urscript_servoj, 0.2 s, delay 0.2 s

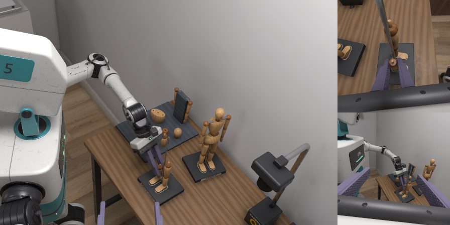R joints 19 68 22 105 -31 90 -43, 335 -264 444, 6 98 -21, 100 -6 -3, 128. L joints 66 49 -78 116 -116 58 17, 486 87 88, 36 -44 -82, -78 -63 0, 21. Torso joints 322. Base. Camera 270 -758 1346, 17 67 -73, 99 -13 11
servoj([0.3340, 1.1953, 0.3805, 1.8397, -0.5384, 1.5640, -0.7422]) # right
rq_move(0) # right
servoj([1.1568, 0.8634, -1.3649, 2.0285, -2.0223, 1.0049, 0.2939]) # left
rq_move(213) # left
set_torso([0.322])
set_base([0.000, 0.000, 0.0000])

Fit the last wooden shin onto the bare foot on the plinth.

servoj([1.1428, 0.8614, -1.3704, 2.0219, -2.0385, 0.9926, 0.2926]) # left
rq_move(224) # left
set_base([0.000, 0.000, 0.0001])
